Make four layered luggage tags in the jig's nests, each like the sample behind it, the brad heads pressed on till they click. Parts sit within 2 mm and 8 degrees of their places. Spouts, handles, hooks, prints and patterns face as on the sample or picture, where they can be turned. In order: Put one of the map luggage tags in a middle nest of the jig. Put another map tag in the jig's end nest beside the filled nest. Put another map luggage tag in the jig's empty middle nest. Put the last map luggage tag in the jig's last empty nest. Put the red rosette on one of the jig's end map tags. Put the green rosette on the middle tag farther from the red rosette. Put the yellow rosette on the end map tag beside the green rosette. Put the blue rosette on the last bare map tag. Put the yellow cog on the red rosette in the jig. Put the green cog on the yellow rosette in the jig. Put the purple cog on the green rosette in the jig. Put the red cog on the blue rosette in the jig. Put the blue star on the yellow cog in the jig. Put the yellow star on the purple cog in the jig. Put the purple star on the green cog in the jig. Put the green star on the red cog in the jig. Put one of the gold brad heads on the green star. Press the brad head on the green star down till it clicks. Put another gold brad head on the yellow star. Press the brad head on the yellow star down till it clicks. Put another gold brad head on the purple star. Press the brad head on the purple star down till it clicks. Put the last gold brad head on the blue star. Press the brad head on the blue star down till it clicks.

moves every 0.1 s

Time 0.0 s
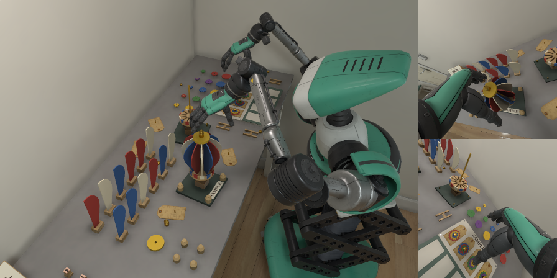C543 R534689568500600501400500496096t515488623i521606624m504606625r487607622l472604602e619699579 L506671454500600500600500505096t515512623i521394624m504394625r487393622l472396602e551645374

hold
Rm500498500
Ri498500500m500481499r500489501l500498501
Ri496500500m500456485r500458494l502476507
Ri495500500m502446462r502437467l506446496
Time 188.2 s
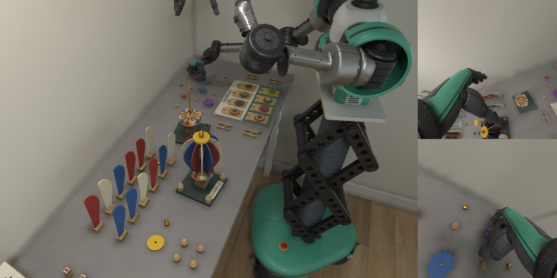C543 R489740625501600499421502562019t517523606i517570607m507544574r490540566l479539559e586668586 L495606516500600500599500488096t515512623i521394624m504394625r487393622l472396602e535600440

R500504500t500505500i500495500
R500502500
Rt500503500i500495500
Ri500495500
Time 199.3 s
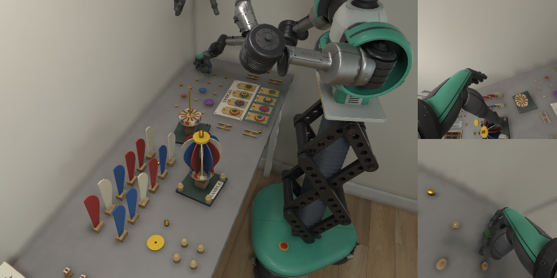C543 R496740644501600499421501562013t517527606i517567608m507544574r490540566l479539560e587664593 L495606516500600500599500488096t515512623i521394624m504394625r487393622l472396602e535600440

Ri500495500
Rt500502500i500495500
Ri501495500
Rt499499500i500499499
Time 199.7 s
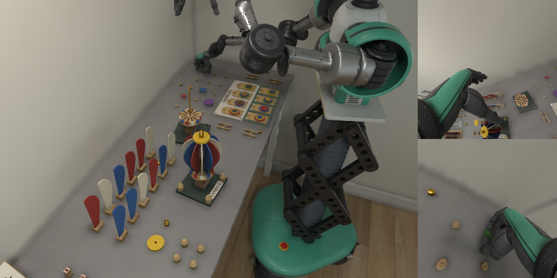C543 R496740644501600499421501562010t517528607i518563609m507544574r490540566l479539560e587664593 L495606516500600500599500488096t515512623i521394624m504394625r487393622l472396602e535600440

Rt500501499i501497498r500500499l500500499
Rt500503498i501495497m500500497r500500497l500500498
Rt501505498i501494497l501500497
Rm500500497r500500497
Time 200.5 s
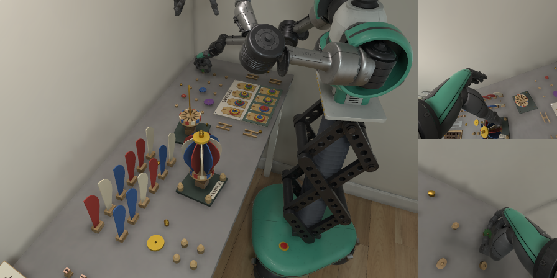C543 R496739644501600499421501562010t518529607i518564608m507544567r491540560l479539554e587664594 L495606516500600500599500488096t515512623i521394624m504394625r487393622l472396602e535600440

R505481495
R514477486m500500497r499501498l500501498
R524477474
R533481464499500500500
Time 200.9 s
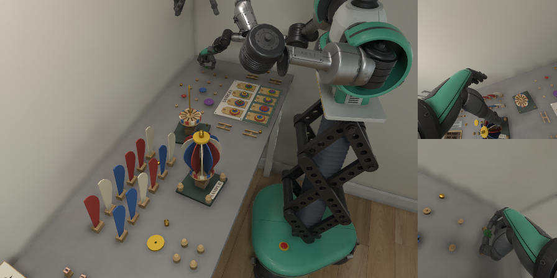C543 R503730637500600500421500562010t518529607i518564608m507544564r490541558l479540552e600668596 L494606516500600500599500488096t515512623i521394624m504394625r487393622l472396602e535600440

R537487459m500501498r500501499l500501499e553510504
R539492457499499500500
R539496457498499500500
R539498457r500501499l500501499
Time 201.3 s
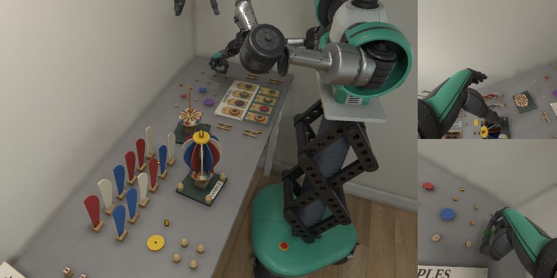C543 R518727620500600499421500561010t518529607i518564608m507545562r490542557l478541551e620672596 L495606516500600500599500488096t515512623i521394624m504394625r487393622l472396602e535600440

R539500457
R539501457499500500500
R539501457
R539501457499500500500
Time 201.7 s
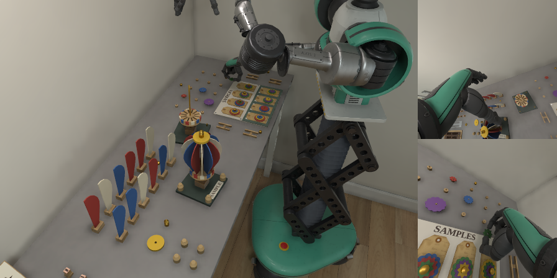C543 R533727602499600499421500561010t518529607i518564608m507545562r490542556l478542551e637673590 L495606516500600500599500488096t515512623i521394624m504394625r487393622l472396602e535600440

R539500457499500500500
R539500458499500500500
R538500458e535493482
R538500458499500500500e534491481
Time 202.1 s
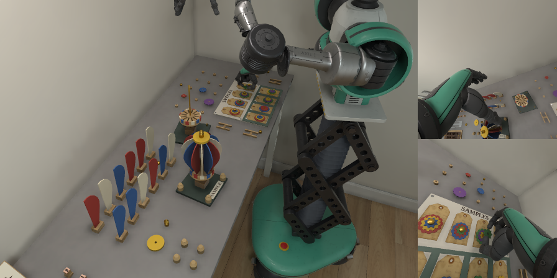C543 R546727587498600499421500561010t518529607i518564608m507545562r490542556l478542551e652672582 L495606516500600500599500488096t515512623i521394624m504394625r487393622l472396602e535600440

R538501457e534489479
R537503458499500500500e532488477
R536506459e530487477
R530511466499500500500
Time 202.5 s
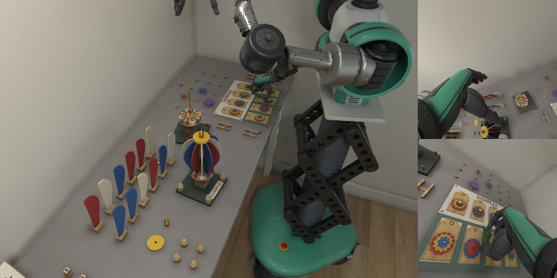C543 R563729567498600498421500561010t518529607i518564608m507545562r490542556l478542551e665667573 L495606516500600500599500488096t515512623i521394624m504394625r487393622l472396602e535600440

R521516477
R511516488
R505513495
R501508499
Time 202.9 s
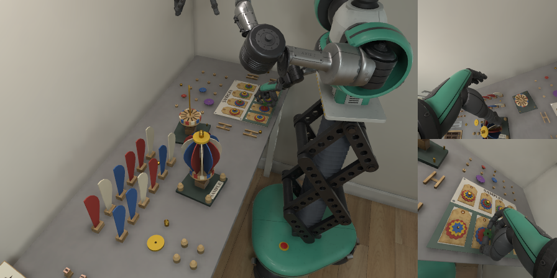C543 R567734563498600497421500561010t518529607i518564608m507545562r490542556l478542551e669665568 L495606516500600500599500488096t515512623i521394624m504394625r487393622l472396602e535600440

hold
R500501500
hold
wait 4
R499501501500499499500t498504497r500501500
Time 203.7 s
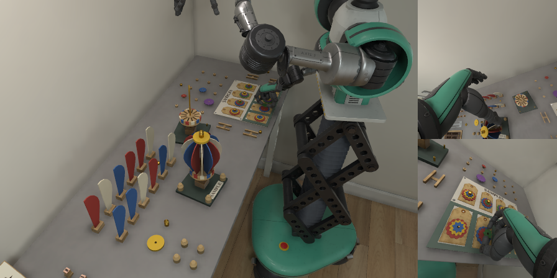C543 R567735563498600497421500561010t518529607i518564608m507545562r490542556l478542551e669665567 L495606516500600500599500488096t515512623i521394624m504394625r487393622l472396602e535600440

R499502501500498498500
R499503501499499498500
R500503500
R500504500
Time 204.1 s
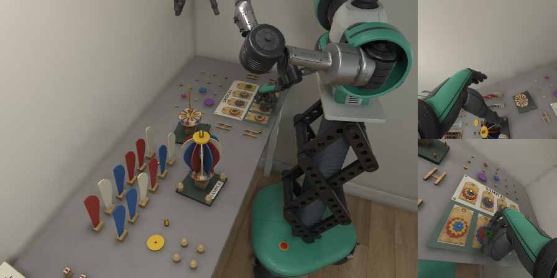C543 R567736563500600496420502560010t516529607i518564608m507545562r490543556l478542551e668666569 L495606516500600500599500488096t515512623i521394624m504394625r487393622l472396602e535600440

R500504500
R500503500
R500502500
R500503500
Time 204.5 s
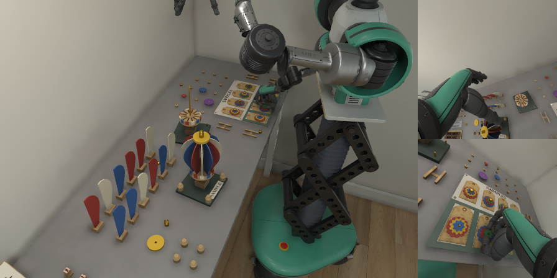C543 R567738563500600496420502560010t516529607i518564608m507545562r490543556l478542551e667666568 L495606516500600500599500488096t515512623i521394624m504394625r487393622l472396602e535600440

R499503500
hold
R500500499
hold
hold
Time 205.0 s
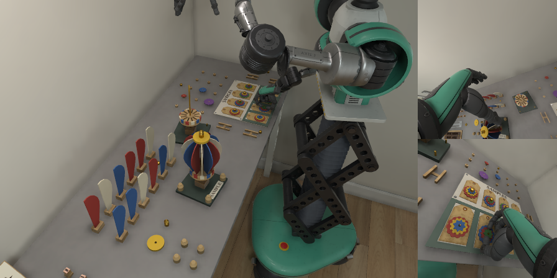C543 R567739563500600496420502560010t516529607i518564608m507545562r490543556l478542551e667666568 L495606516500600500599500488096t515512623i521394624m504394625r487393622l472396602e535600440

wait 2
R500500499t501503498i501495498
Rt500501499i500498499
R500501499t500499500i500501500
Rt499498500
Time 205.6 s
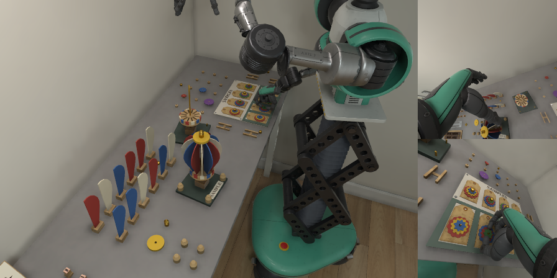C543 R567739563500600496420502560010t517529607i518564608m507545562r490543556l478542551e667667568 L495606516500600500599500488096t515512623i521394624m504394625r487393622l472396602e535600440

Rt499497500i500502500
Rt500496500i499505500m500499504r500498503l500498503
Rm500499506r500499503l500499503
Rm500500507r500498506l501498506
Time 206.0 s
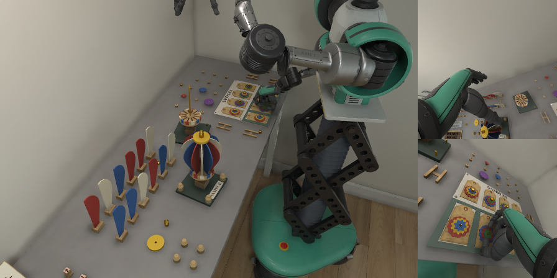C543 R567739562500600496420502560016t516525606i517568608m507544566r490542558l478541553e667667568 L495606516500600500599500488096t515512623i521394624m504394625r487393622l472396602e535600440

Rm500500506r500500504l501499503
Rm500500505r500500502l500500502
Rr500500502l500500502
Rm499500502
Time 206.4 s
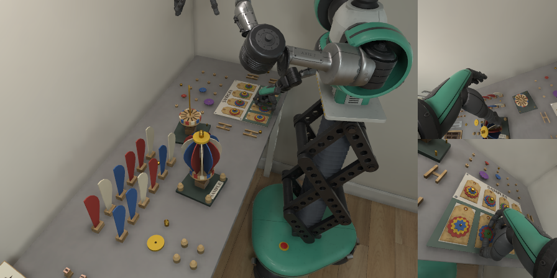C543 R567739563500600496420502560017t516524607i517569608m507544573r490541563l478540557e667667568 L495606516500600500599500488096t515512623i521394624m504394625r487393622l472396602e535600440

R500499500r500500502
R500496500m500500501r500500502l500500502
R500493500
R500491500r500499501
